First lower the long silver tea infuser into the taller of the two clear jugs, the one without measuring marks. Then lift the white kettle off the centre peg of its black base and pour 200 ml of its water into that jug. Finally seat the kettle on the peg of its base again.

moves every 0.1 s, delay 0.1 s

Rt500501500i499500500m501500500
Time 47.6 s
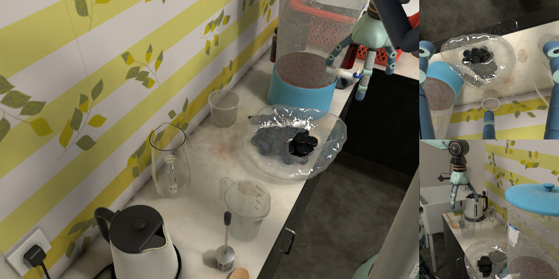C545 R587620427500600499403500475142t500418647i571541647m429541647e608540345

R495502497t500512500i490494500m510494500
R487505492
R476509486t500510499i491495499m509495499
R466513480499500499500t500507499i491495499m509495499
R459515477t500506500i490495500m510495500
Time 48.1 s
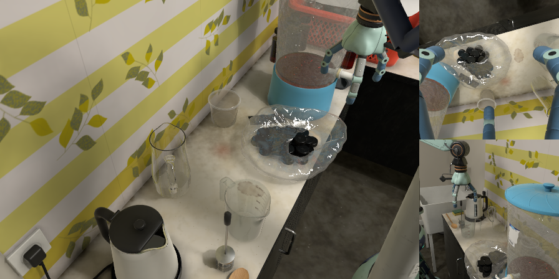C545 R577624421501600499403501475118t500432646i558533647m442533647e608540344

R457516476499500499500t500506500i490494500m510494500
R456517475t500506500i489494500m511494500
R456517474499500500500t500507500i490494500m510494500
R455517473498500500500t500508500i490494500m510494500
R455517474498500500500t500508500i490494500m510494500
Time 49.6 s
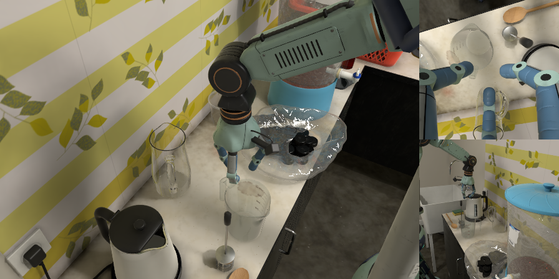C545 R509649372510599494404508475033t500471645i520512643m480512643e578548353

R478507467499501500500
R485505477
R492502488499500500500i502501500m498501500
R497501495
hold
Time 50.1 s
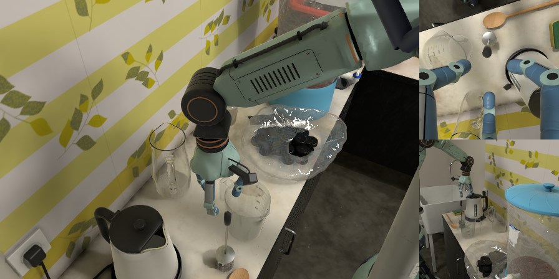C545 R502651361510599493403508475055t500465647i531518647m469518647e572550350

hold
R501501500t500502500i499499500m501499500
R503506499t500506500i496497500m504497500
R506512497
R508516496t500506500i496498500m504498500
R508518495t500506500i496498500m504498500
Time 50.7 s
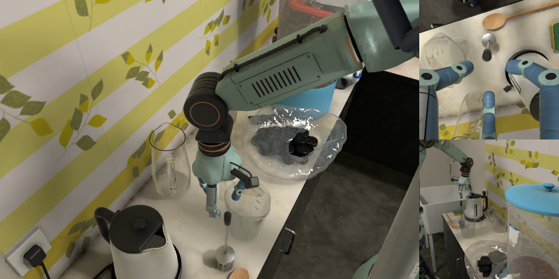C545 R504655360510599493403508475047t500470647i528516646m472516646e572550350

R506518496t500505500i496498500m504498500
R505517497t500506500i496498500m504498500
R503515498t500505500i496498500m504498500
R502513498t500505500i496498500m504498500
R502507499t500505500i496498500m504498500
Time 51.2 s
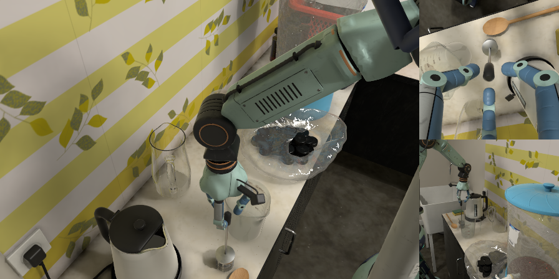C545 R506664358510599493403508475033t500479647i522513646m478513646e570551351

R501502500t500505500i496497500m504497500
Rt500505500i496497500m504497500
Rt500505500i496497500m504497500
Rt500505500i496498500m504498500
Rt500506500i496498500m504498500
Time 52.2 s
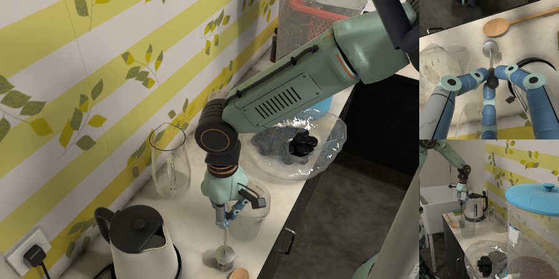C545 R507665358510599493403508475012t500491647i514508647m486508647e570551351

R498491501500499500500i484490490m516490490
R496482504500497501500
R491477509499492501500i484492491m516491491
R487474513499487501500
R484472516500483502500m516492491
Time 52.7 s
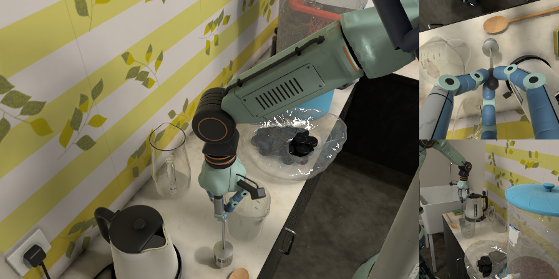C545 R504657361509599493406507467009t500492646i513507646m487507646e571550351

R485472517500482502500
R487471518500482502500
R488472518500482502500
R490472518500482502500
R491472519501482502500
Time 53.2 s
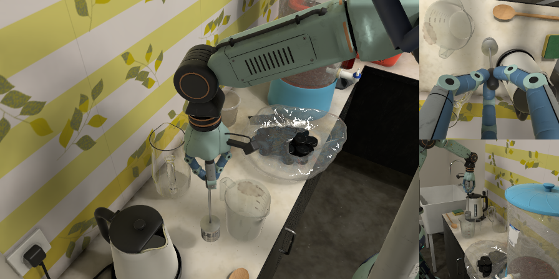C545 R496642370507600495422503437009t500492646i513507646m487507646e572550353

R491473518501482502500
R492474518501482501500
R493475519501482501500
R493475519501482502500
R493476519502482502500
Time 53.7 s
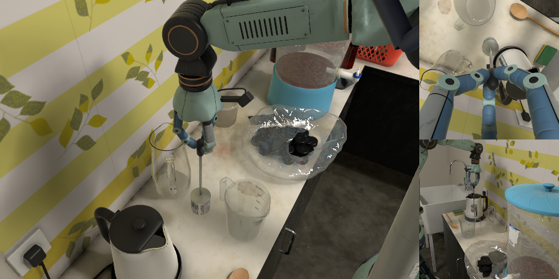C545 R492627381505600498448501414009t500492646i513507646m487507646e570552355

R494478519502482501500
R493480520502482501500
R493481520502482502500
R493482521502482502500
R493483521503482501500
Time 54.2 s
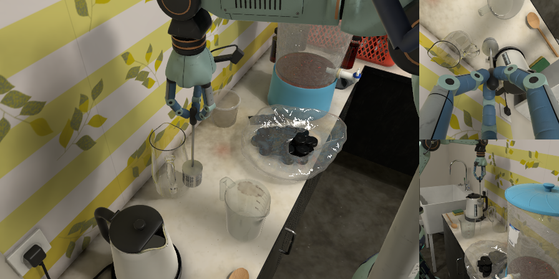C545 R488615392502600503481503402009t500492646i513507646m487507646e567554358

R491486521503482501500
R490488522503483501500
R489490523504483501500
R488491523504482501500
R487494523504482501500
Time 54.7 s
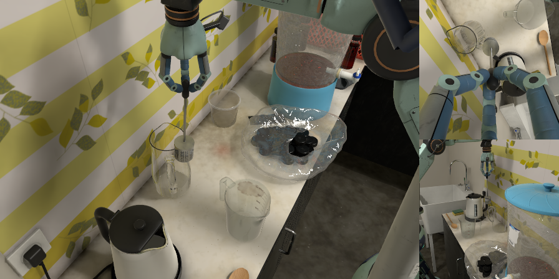C545 R483608404498600508514508401009t500492646i513507646m487507646e560560363

R485497524504482501500
R485499523504483501500
R485500521504485501500
R488501516504489500500
R492501511503493500500
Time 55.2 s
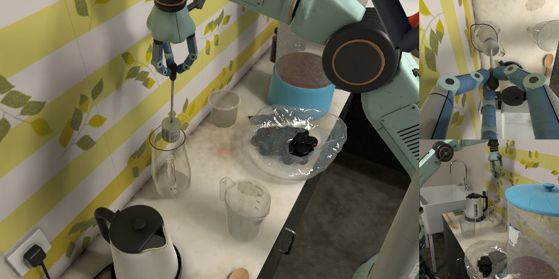C545 R475607417494599513544515411009t500492646i513507646m487507646e551571369

R496500505
hold
R500500500
hold
R500501500
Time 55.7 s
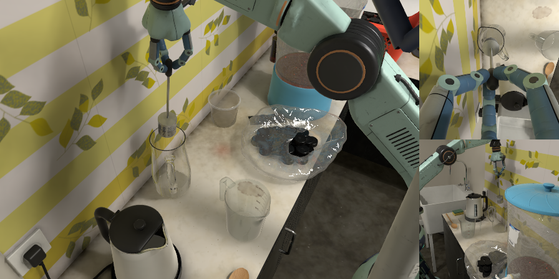C545 R473607419493599515548516414009t500492646i513507646m487507646e549573369

R498508501
R496517502499500499500
R493526504498500497500
R491532505498500497500t500510494i483492490m517493490
R491535505498500497500
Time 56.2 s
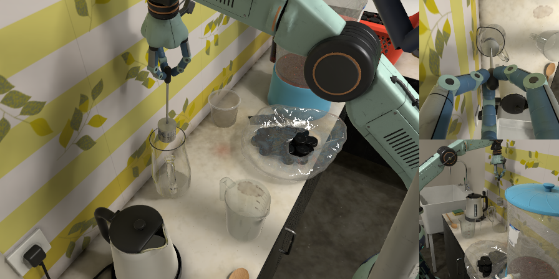C545 R471616420496599513548513413009t500492646i513507646m487507646e546578371

R492535504498500497500
R492540504498500497500
R491545503497500497500
R491549503497500497500
R493548503498500497500
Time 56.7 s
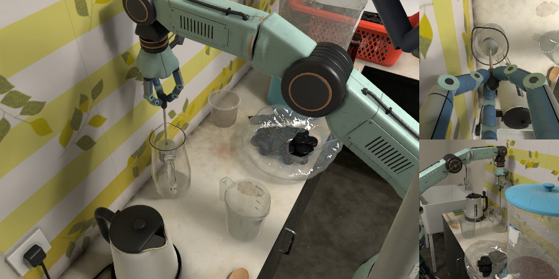C545 R467639422502600508549506413009t500492646i513507646m487508646e540590375

R496545502
R498542500
R500532500
R500521500
R500513500
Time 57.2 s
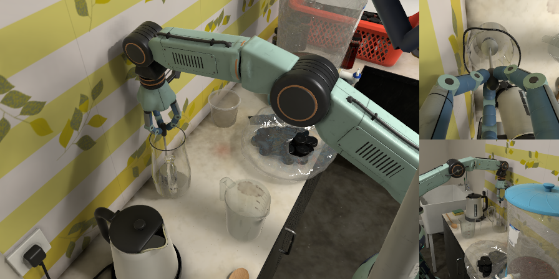C545 R466660422504600507549504413009t500492646i513507646m487508646e539593376

R500509500
R500505500
hold
hold
hold
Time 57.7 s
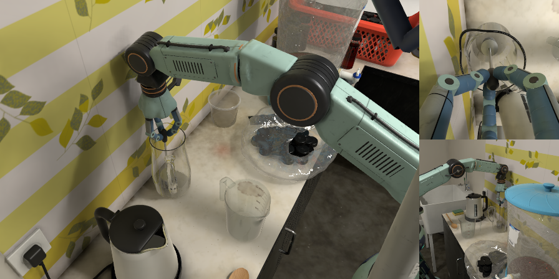C545 R465664423504600507549504413009t500492646i513507646m487508646e539593376

R500499500t500505498i491496496m509496496
Rt500501500i499500500m501500500
R500499500t500498500i502501500m498501500
R500497500t500496500i503502500m497502500
R500490500t500486499i509505499m491505499
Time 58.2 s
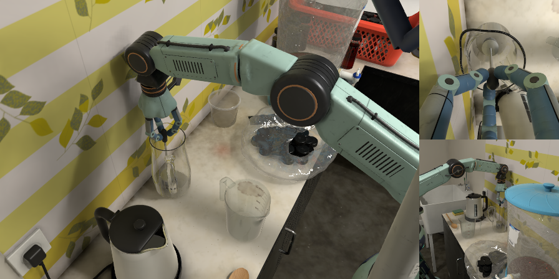C545 R465663423504600507549504413013t500490646i515509647m485509647e539593376

R500482499t500474500i519511500m480511500
R500477496t500471500i527516500m473516500
R499478490500499500500t500463500i532519500m468518500
R497486479500498501500t500462500i533519500m467519500
R495495469500498501500t500464501i530517500m470517500
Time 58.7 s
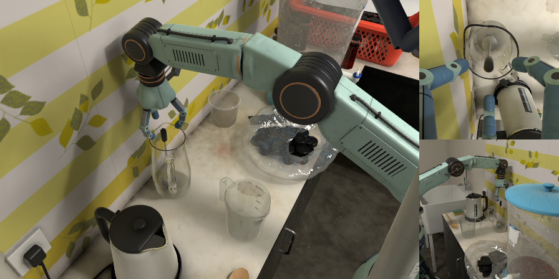C545 R465654419504600507550504413089t500449647i546527647m454527647e540588373

R495499463500498502500t500477500
R495500463500498502500t500490500i509505499
R495499463500497502500t500495499
R495500463500497502500
R495500464500498502500t500499500
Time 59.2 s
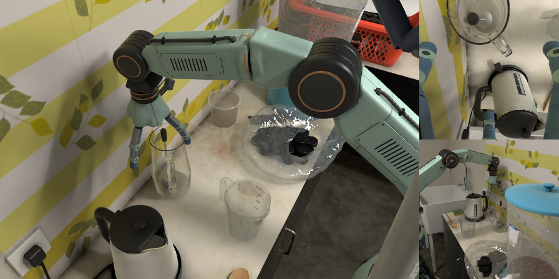C545 R462653400500600508554507416142t500418647i571541647m429541647e543577363

R495500464500498502500
R496501463500497502500t500501500
R496501463500497502500
R496502464499498502500
R496503463499498502500
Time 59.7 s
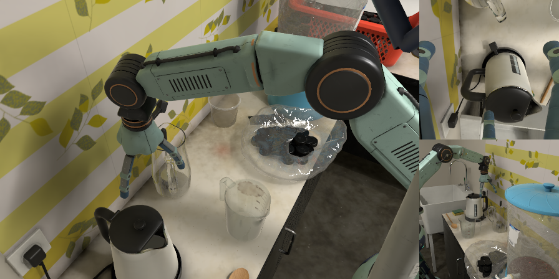C545 R459653379496600509557510418142t500418647i571541647m429541647e545571354

R497503464500497502500
R498504464
R498504464500498502500
R498505466500497502500
R499504473500498501500
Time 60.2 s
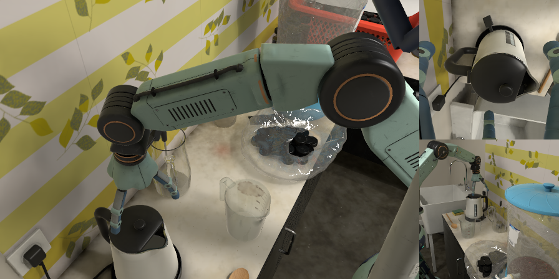C545 R457655360492599509560512421142t500418647i571541647m429541647e546567346

R500504481500499501500
R500502490
hold
R500500500
hold
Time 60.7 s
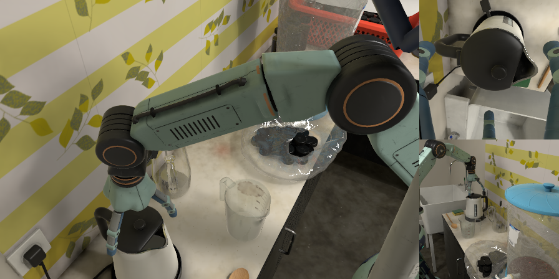C545 R457657353490599509561513422142t500418647i571541647m429541647e546567344

R500502500
R500508500
R499516500
R499522500
R499525500
R500525500
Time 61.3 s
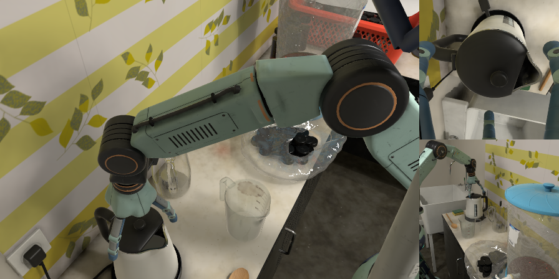C545 R457664353491599509561513422142t500418647i571541647m429541647e543570344

R500524500
R500522500
R500520500
R500515500
R500510500
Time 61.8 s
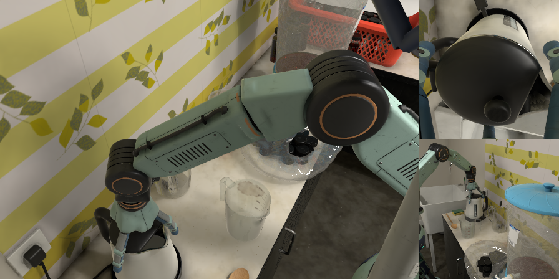C545 R457676352490599509561513422142t500418647i571541647m429541647e540573345

R500505500
hold
R500500500
hold
Rt500505500i496498500m504498500
hold
Rt500504500i496498500
Rt500503500i497498500m503498500
Rt500503500i497498500m503498500
Rt500503500i497498500m503498500
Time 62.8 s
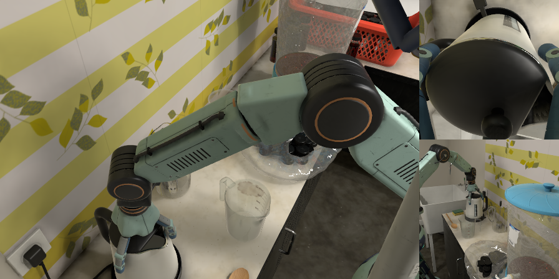C545 R457678352490599509561513422131t500426647i563537647m436537647e539574345

Rt500503499i497498499m503498499
Ri497498499m503498499
Rt500503500i497498500m503498500
Rt500503500i499500500m504498500
Rt500504500i500500501m504498500
R500500500t500499500m504498500
Rt500504502i489494502m508495502
Rt500519502i470483501m526485501
Rt500535499i455474495m542476495
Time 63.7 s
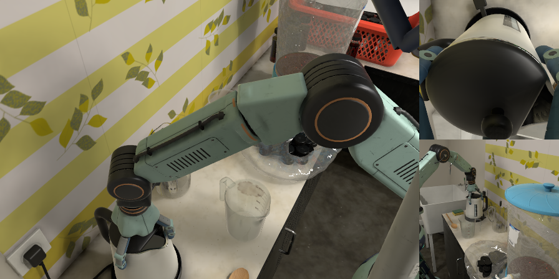C545 R457678352490599508561513422119t500433647i560535647m442533647e539574345

Rt500536498i451471492m548473492
Ri451471492m548473491
hold
hold
hold
R501492499
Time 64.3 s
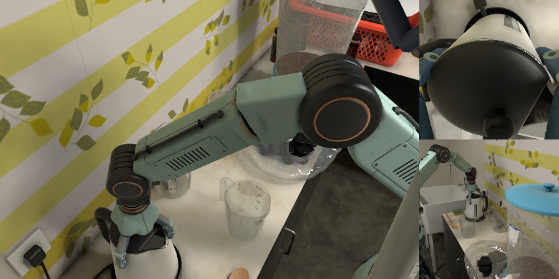C545 R457678353491599508561512422117t500436647i559535647m443533647e539574345

R501483500
R501472501501501501500
R504465503501502501500
R511457506500506501500
R516454511500509500500
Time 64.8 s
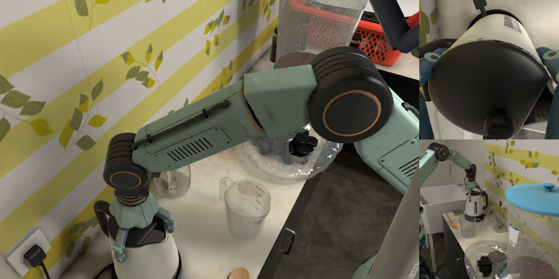C545 R458668353491599508559512420116t500436647i559535647m443534647e545568345

R521452516500512500500t500532498m549473491
R525454518500514500500
R526453521500515500500
R527455524500516500500
R527457527501516500500
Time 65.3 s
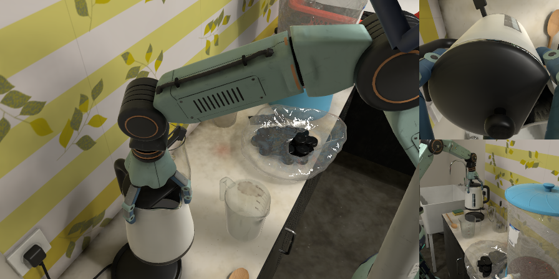C545 R470645363494599509537511408116t500436647i559535647m443534647e559556348

R527460529501516500500
R527463532501517500500
R528465535501518500500i451472492m549474491
R527469536501519500500
R525474536502518501500
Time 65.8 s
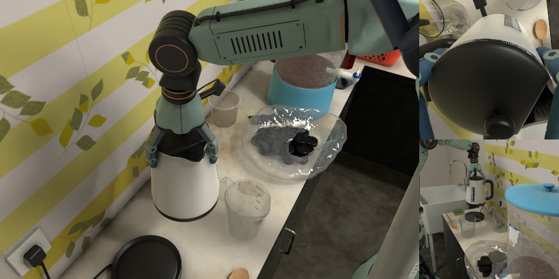C545 R485626380497599511506512401116t500437647i560535647m444534647e572550352

R522479537504518501500
R521483537505518501500
R519487536505517501500
R517491536506517501500
R514495534507517501500
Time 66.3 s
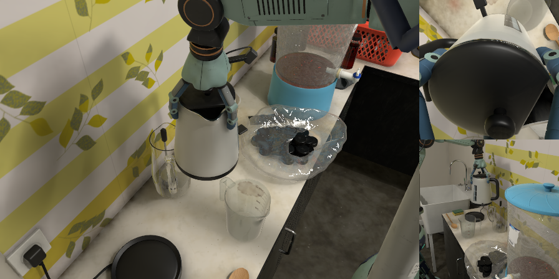C545 R497619401500598517472517405116t500437647i560536647m444534647e577549356

R512498534507517500500
R510502534507517500500
R507506532508516500500
R504510531509516500500
R501513530509516499500t500531498i450473493
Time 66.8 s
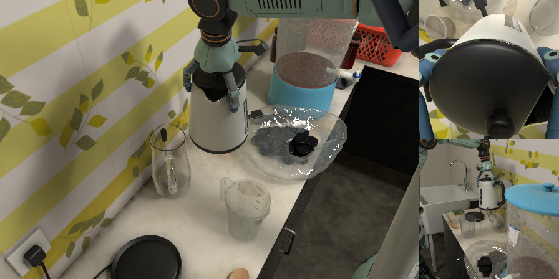C545 R502622420507596528444527421116t500437647i560536647m444535647e573552361

R498517528509516498500
R496521527509516498500
R493524525509516498500
R490526523509516498500
R485530521510516497500
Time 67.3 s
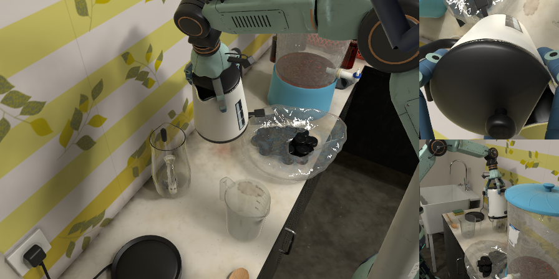C545 R501635436520591536424538447116t500438648i560537647m444536647e560564370

R482533519510515496500
R482532514509510496500
R484527510508506497500
R488518506506503498500
R492511503505501498500
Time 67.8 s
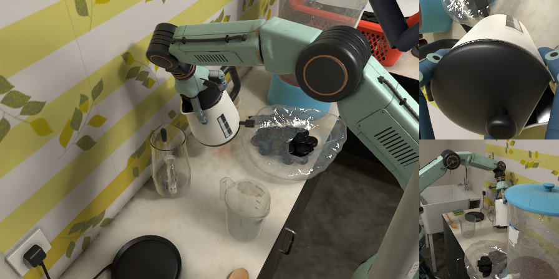C545 R492653445533585542418547469117t500439648i560537647m444536647e545583376

R496504501
Rt501528498i448472493m549471491
hold
R501495498503500498500
R500496498
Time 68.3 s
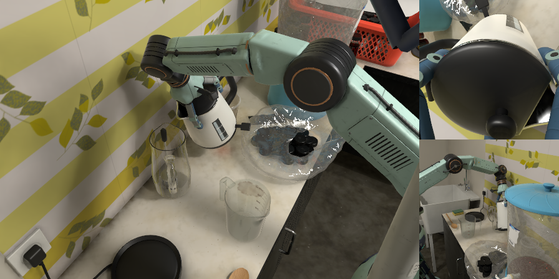C545 R491656446534584543418548470117t500439648i560538646m444537647e544585376

hold
R500496499
hold
hold
Ri448473492m549472490
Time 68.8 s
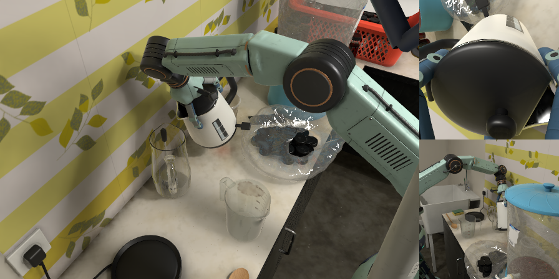C545 R491656446534583544418549471117t500439648i560538646m444537647e544586376

hold
R501495498
hold
hold
R500496499502500498500
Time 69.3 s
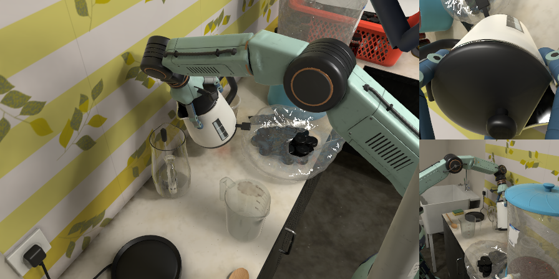C545 R491656446534583544418549471117t500439648i560538646m444537647e544585376

hold
R500496498504500498500
R499495497506500497500t501527498i447473493m549472491
R498494497508500496500
R496493497511500495500
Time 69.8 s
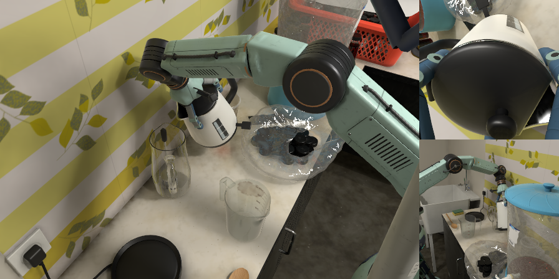C545 R491656446536580547419552473117t500439648i561538646m445537647e543586375

R495492495514500493500
R495490494515500491500
R494488493516500490500
R493488493517501489500
R493489492517501489500t501526497i446473492m548471491
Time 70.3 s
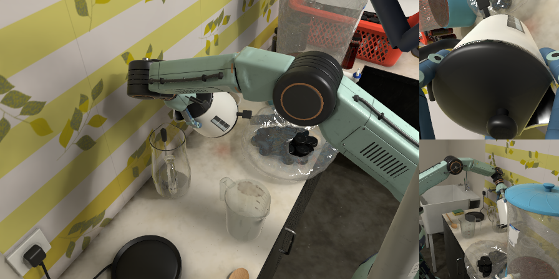C545 R488652444545563564427567486117t500440648i561539646m445538647e536592370

R493490492518500489500t501525498m548470491
R492490491518500489500t501525498m549470491
R492490490518501489500t501525498m548470492
R493490490517501489500t501525497m548470491
R495490491517500489500t501524498i445472493
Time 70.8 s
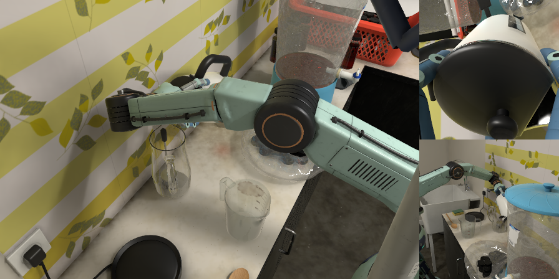C545 R484647441554535577440579507117t500441648i561540646m445539647e529603365

R497491492516500490500t501524498m549469491
R498492493515500492500t501524498m548469491
R498494494512500493500t501524498
R499495496509500494500t501523498
R500496498507500496500t500530495i449465491m547466489
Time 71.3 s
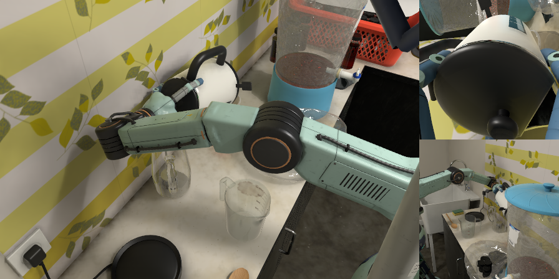C545 R481643437557512581450583523117t500442648i561541646m445539647e526610362

R500496499505500497500
R501497499
hold
hold
Rt500531495i446466492m546465489
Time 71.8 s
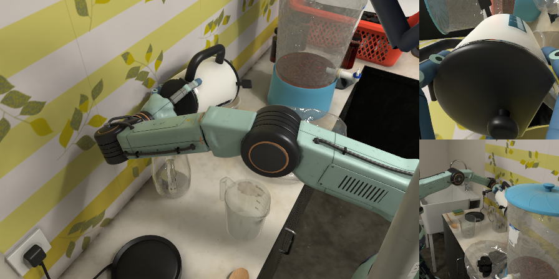C545 R481643437557510581451583525117t500442648i563539645m446539647e525611362

hold
hold
hold
hold
hold
